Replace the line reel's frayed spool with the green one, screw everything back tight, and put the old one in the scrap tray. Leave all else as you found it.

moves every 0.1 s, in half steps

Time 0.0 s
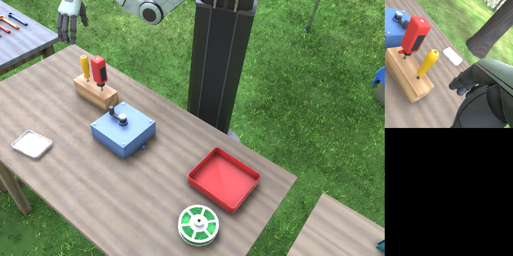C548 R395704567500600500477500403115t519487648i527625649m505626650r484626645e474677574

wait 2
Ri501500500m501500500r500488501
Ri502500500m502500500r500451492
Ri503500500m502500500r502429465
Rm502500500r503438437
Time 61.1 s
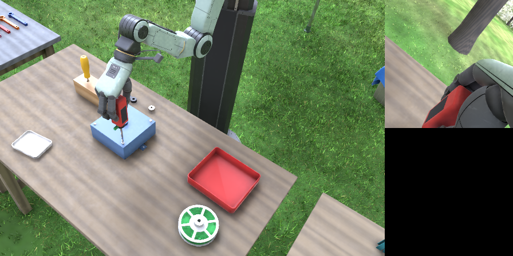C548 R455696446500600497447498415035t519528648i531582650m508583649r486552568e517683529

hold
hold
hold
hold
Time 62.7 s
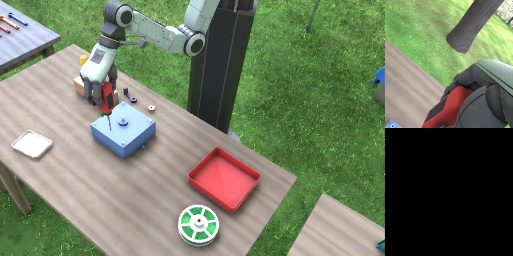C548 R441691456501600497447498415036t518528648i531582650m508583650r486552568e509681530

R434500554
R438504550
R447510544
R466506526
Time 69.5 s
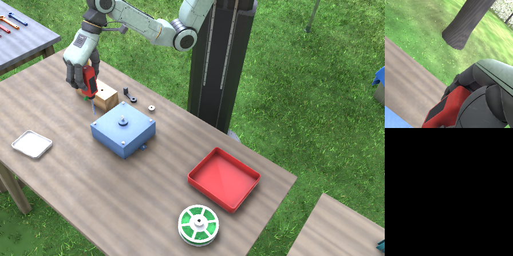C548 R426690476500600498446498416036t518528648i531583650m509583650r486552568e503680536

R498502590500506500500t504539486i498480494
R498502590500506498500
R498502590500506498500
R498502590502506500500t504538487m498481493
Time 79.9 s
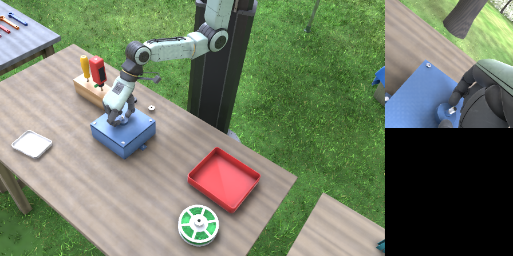C548 R451735472500600500439500421016t523531629i523579632m508552583r486549574e534689550

R500472500t500508497i502490496m500501497r500501498
R500450500
R502440500t500509496i501489495m500500498r500501498
R500444500
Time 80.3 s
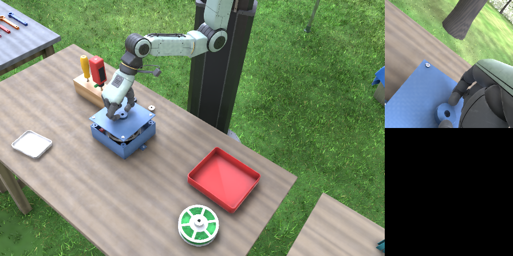C548 R451726472500600500439500421016t522531630i523579632m508553580r486550572e533688549

R489454481t501510495i502488494m500500498r500500498
R471464454
R459480433t501512495i503486493m500501498r500501498
R453498421
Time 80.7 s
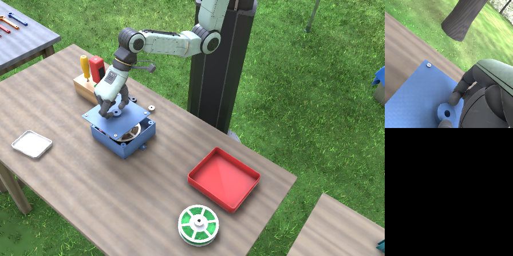C548 R446719464500600500439500421016t523531630i523579632m508553578r486551570e524687542

R451510418
R453512419500500502500m500500498r500500499
R453512421
R453514421
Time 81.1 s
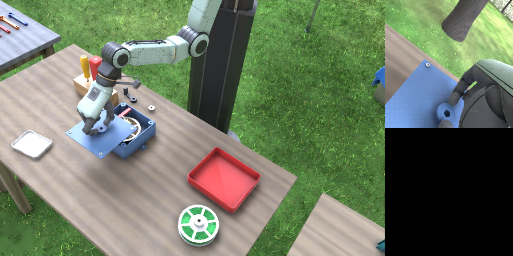C548 R436721446500600501439501421016t523531630i524579632m508554576r486551568e512682529

R453524423
R457538427
R468558444
R480576467
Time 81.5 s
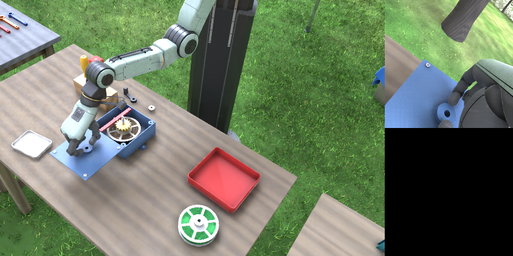C548 R426730430501600501439501421016t523531630i524579632m508554576r486551568e502674517

R493588487
R498588498
R502564502
R502528502
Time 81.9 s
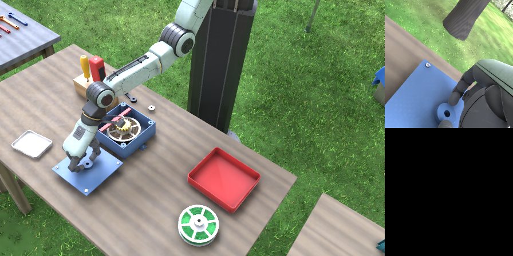C548 R425747428500600501439501421016t523531630i524579632m508554576r486551568e499672514

hold
hold
R500500500
R498510500502500500500
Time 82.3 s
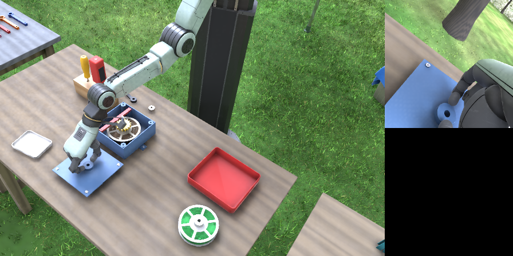C548 R426748428500600500439500421016t523531630i524579632m508554576r486551568e500672514

R498518498502500498500
R500518498502500498500
R500512500t500509496i501489495
R500506502t500503499i500496499
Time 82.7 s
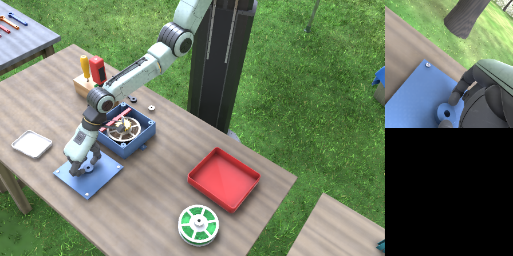C548 R425752428501600502439502421016t522531630i523579632m508554576r486551568e498670512

R500502502t500499500i500501500
hold
Rt500498500i500502500
Rt500497500i500504500m500499503r500499503
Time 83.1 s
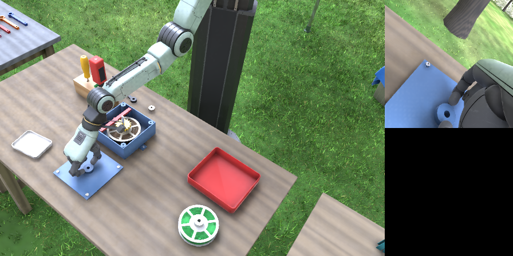C548 R425752428501600502439502421019t522530630i523580632m508554576r486551568e498670512

Rt500495499i499507499m500498508r500499506
Rt500493500i499508499m500499510r500497508
Rt500496499i499506499m500499509r500498508
Rm500500506
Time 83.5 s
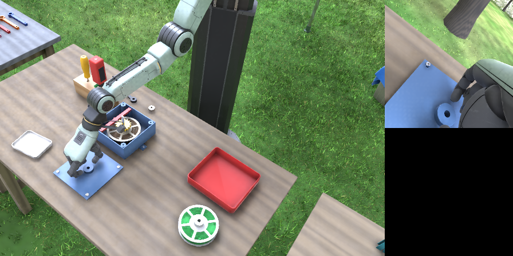C548 R425752428501600502439502421028t522523629i522588631m508552587r486548577e498670512

Rr500500503
Rm500501502r500500502
R500494500
R500470500
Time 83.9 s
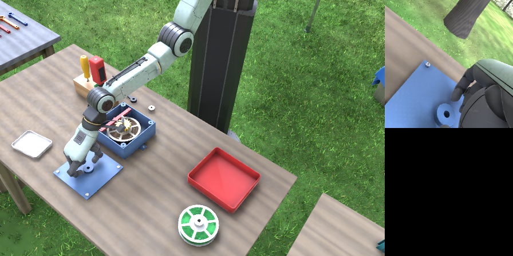C548 R425751428501600502439502421028t522524629i522589631m508553589r486548580e498670512

R500448500
R502462500
R502488500
hold
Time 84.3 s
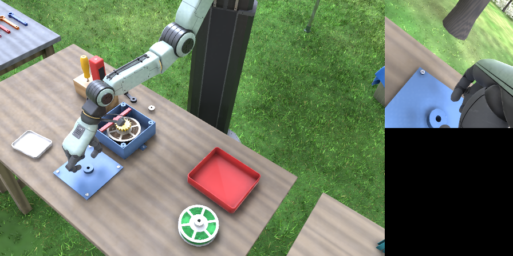C548 R425744428500600502439502421028t522524629i522589631m508553589r486548580e500672514

hold
hold
hold
Rt500499504i500504506m499500505
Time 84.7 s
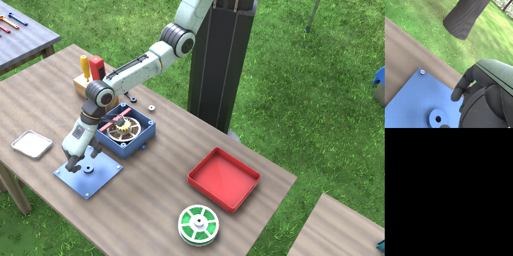C548 R425744428501600502439502421028t522523629i522589631m508553589r486548580e499672514

Rt500489515i501515516m498506527
Rt499475519i502528518m498533551
Rt501467514i504530511m501563553
Rt498475505i504518503m502560533
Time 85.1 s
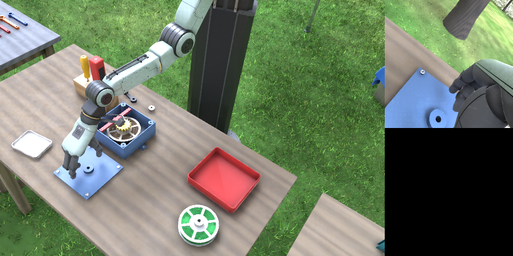C548 R425745428501600502439502421094t522495649i525621650m507595647r486548580e499672514

Rt498487500i505504501
Rt497496499i505502500m501520500
hold
hold
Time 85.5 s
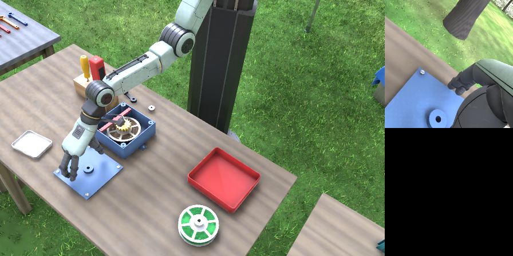C548 R425744428501600502439502421115t520487648i530625649m508625650r486548580e499672514

R507466513t500502501i501498501m500497500
R514434525t500506501i500494501m500492500
R525434542t500509501i500491500m500489500
R536448557t500511501i500490500m500489500
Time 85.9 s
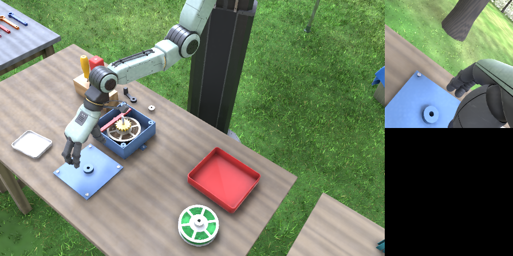C548 R429733435500600501439501421104t519493648i530617650m508616650r486548580e504676519

R544460565t500509500i500490499m500489500
R545466571500500498500t500506500i500490500m500489500
R547470577t500504499i500489500m500489500
R549470580500500500500t500502498i500494500m500495500
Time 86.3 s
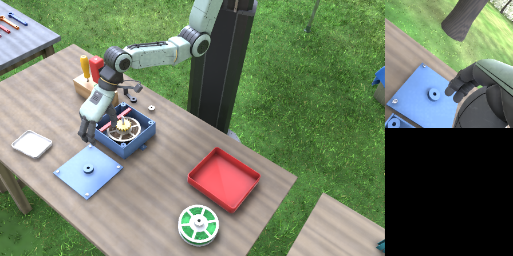C548 R439725451500600500439500421082t520502649i531604650m508603650r486548580e515683532

R549470578t500506499i500495500m500495500
R549472578500500498500t500508500i500496500m500497500
R547486573t500501500i500499500m500499500
R543508569t500505500i500495500m500496499r500500499
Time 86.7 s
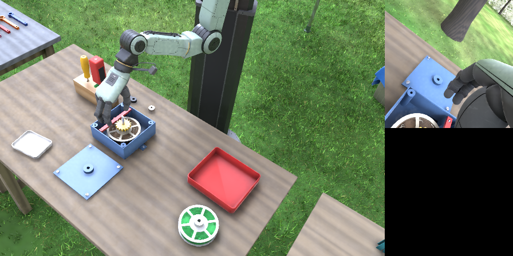C548 R449720467500600499439499421073t520508649i530600650m508600650r486548580e527687544

R531536550t500501500i500499500m500499500r501500500
R512560523t500504500r501500500
R502552504t500503500i500499500m500499500r500500501
R500524498500500500500t500511500i500495500m500495500r499500498
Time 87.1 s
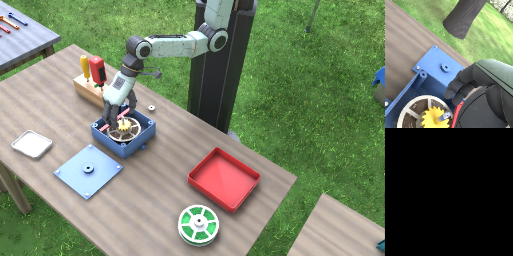C548 R452730472500600500439500421067t520512649i530598650m508598650r487548580e534688549

Rt500502500i500501500m500501500r499500500
Ri500502500m500502500
hold
R500514500
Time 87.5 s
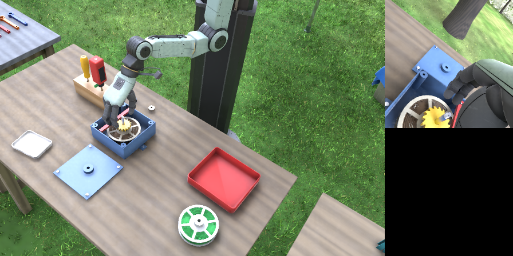C548 R452730472500600499439500421066t520514649i531599650m508599650r486548580e534688550

R498536500
R500542500
R500532502t500501500
R502518502t500504500i500496500m500496500
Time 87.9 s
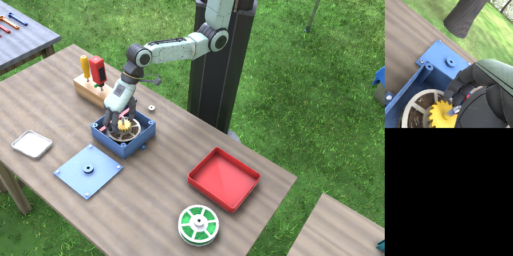C548 R452738472500600500439500421066t520514649i531599650m508599650r486548580e535689550

R500510500t500507500i500493500m500493500
R500506500500498500500t500510500i500490500m500490500
Rt500501500i500498500m500498500
Rt500504500i500498500m500499500r500500499
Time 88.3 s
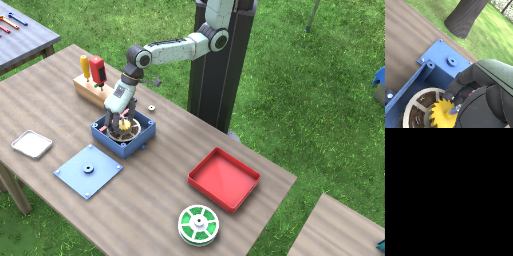C548 R452739472500600500440500420052t520521649i531591650m508591650r486548580e535689550

Rt500499500i500498500m500499500r501500500
Rt500504500i500495500m500495500
Rt500505500i500495500r500500501
Rt500501500i500499500m500501500
Rt500504499i500499499m500500499r500500499
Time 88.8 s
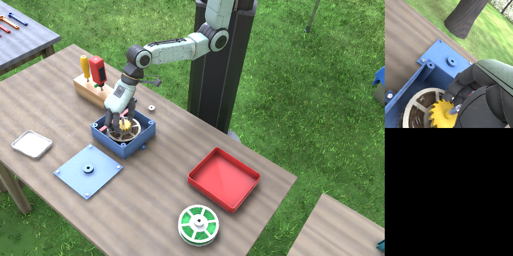C548 R452739472500600500440500420048t520522649i531588650m508589650r487548580e535689550

R500496500t501508498i500497499m500498499r500500496
R500492500t501511498i499495499m500496499
R500466500t501509499r500500496
R500432500i499494499m500496499r500500497
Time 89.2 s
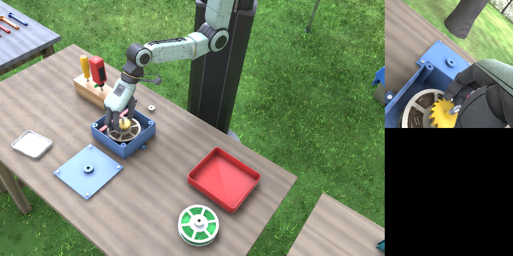C548 R452736472500600500440500420046t520524648i530589650m508589649r487548576e535689550

R500424498t500509499r500500497
R500440498r500500497
R489460481r500501497
R473476454
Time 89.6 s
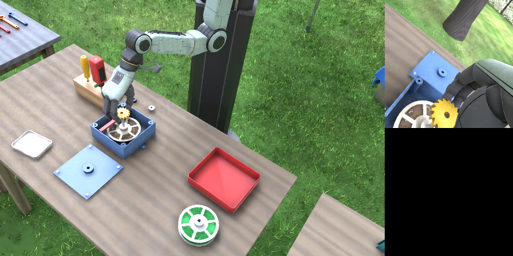C548 R451722470500600499440499420046t519524649i530589650m508589649r487549572e531688548

R460498435t501509499r500501497
R457518427
R457530425
R457532427r500501498
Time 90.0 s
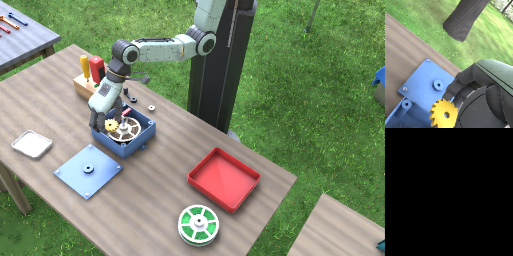C548 R442725455501600500440501420046t519524649i530589650m508589649r487550569e520685537

R457534427
R457534425
R457536425r500501499
R457536427
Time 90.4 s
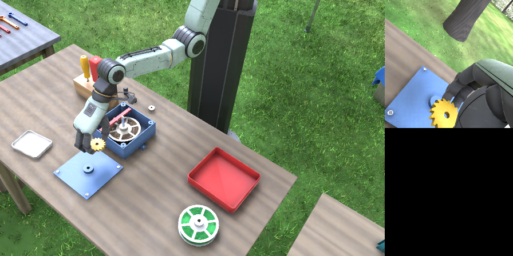C548 R433733438501600500440501420046t519524649i530589650m508589649r487551568e509679524

R462544439
R473556456
R486546475
R495520492
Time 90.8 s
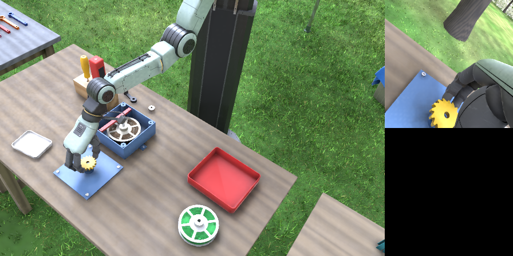C548 R427743428501600500440501420046t519524649i530589650m508589649r487551567e501673515

R500504500
hold
hold
R500508502
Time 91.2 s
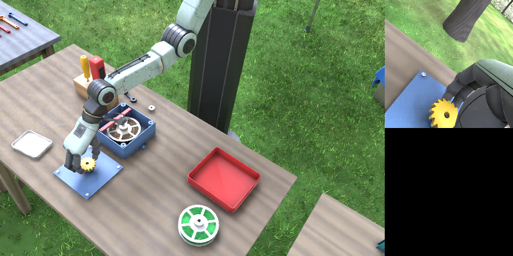C548 R427743428500600500440500420046t519524649i530589650m508589649r487551567e501673515

R498518502
R498520502
R500514502500500502500
R500510500t501504500i500497500m500498500
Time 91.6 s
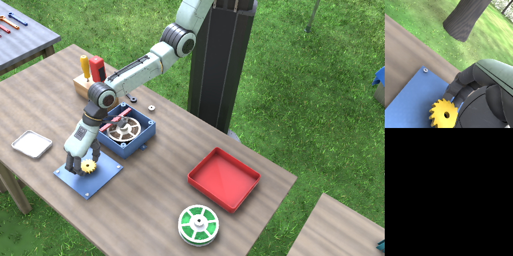C548 R426747428500600500440500420046t519524649i530589650m508589649r487551567e500672515

Rt500499500i500501500m500501500
R500502500
Ri500501500m500501500
Rt500499500i500501500m500501500
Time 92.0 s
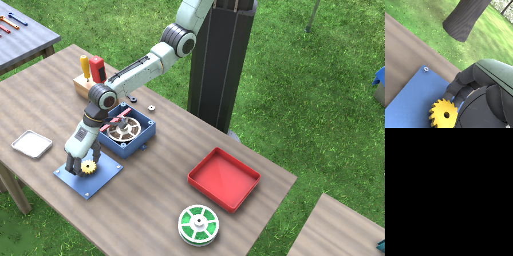C548 R426748428499600500440499420049t520522649i531590650m508590649r487551567e500672515

Ri500502500m500502500
Rt500494500i500505500m500505500r500499501
Rt500492500i500508500m500508500r500498506
Rr500497508
Rr500497508
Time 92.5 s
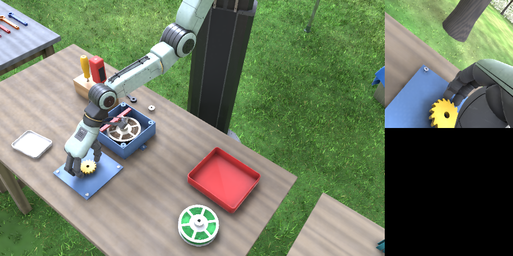C548 R426748428499600500440499420063t519515649i531597650m508597649r487549572e500672515

Rr500499507
hold
Rr500501503
R502486502t500504500i500497500m500498501
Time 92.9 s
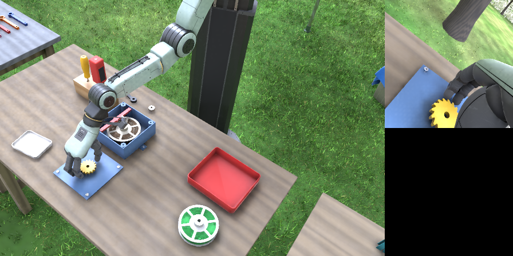C548 R426748428499600500440499420066t519514649i531598650m508598649r487548579e500672515

R504450506t500507500i500494500m500495501
R505424512500502500500t500510500i500491500m500491500
R510436527500512500500t500511500i500489500m500489500
R515462537502520498500t500510500i500489500m500489500
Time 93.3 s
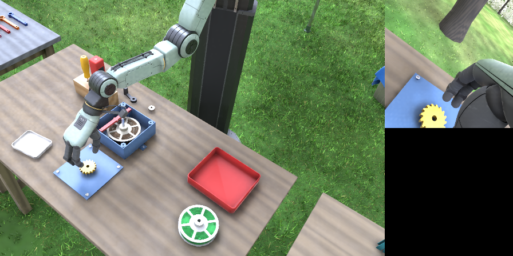C548 R427735431499600499437499423048t519523649i531590650m508590650r487548579e504676519

R516480533502528498500t500510500i500489500m500489500
R512488527500534500500t500509500i500495500m500495500
R512492529500536500500t500503500i500495500m500494500
R514490533502536500500i500499500m500499500
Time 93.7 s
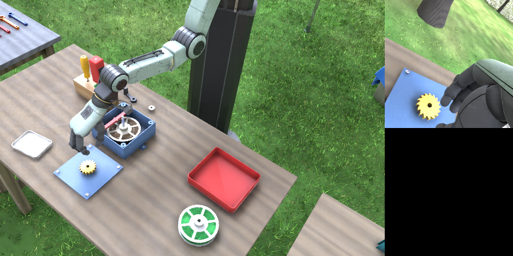C548 R430732438499600499420499440028t520533649i531580650m508580650r487548579e511680523

R517488539502536500500t500503499i500497500m500497499r500500499
R519488543500536500500t500502500i500499500m500498500r500500501
R519488543500536500500t500502500m500498500r500500501
R519490543502536498500t500505499i500498499m500497499r500500498
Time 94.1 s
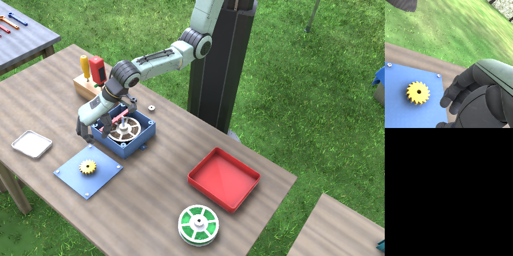C548 R434729448499600499407499464024t520535649i531578650m508577650r487548580e517683528

R517490543502536498500t500501500i500499500m500499500r500500499
R517488541502534500500m500501500r500500501
R519488541502534500500r500500502
R519490543502536500500t500499500r500500501
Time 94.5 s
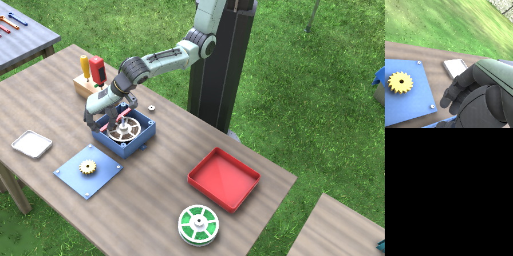C548 R438727457499600499400499491022t520536649i531577650m508577650r487548580e521684531

R519490543502536498500t500499500
R519488543502536498500
R517488543502536500500
R517490541500536500500
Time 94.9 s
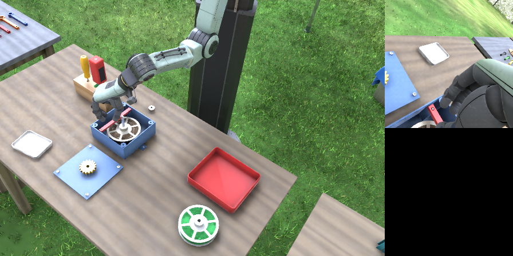C548 R442724467499600499402499518023t519535649i531577650m508578650r487548580e524685533

R517490539500536498500
R516492535502534498500
R514494531502534498500
R512496529502536498500
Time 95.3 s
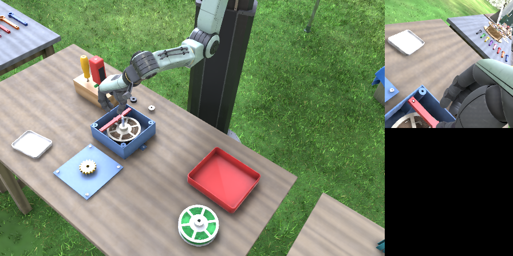C548 R445722475499600499410500544023t519535649i531577650m508578650r487548580e524685533

R512498529502534498500
R514508531502526498500
R512538529500514500500
R510560525
